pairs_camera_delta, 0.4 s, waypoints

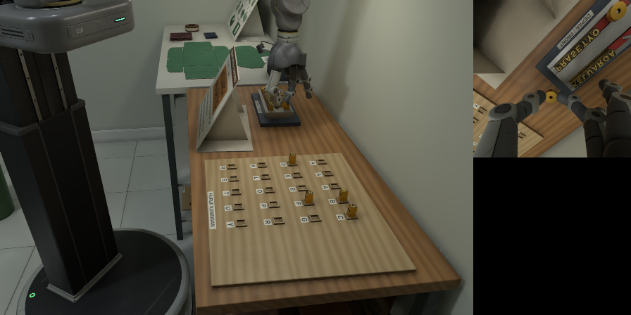R 140 -178 1152, -1 85 52, 69 -38 62, 19, tips 0 -24 176, 30 95 176, 0 18 177, -30 98 176. Base. Camera 1372, 0 -85 -53

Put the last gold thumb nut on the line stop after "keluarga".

position x=+8 y=-64 z=+105 rotation rx=+0.0 ry=+8.6 rz=+5.0 grip=-14 thumb thumb_x=+0 thumb_y=+9 thumb_z=-3 index index_x=+0 index_y=+1 index_z=-1 middle middle_x=+0 middle_y=-14 middle_z=-5 ring ring_x=+0 ring_y=+0 ring_z=+0 | base forward=+0 left=+0 turn_left=+0.0
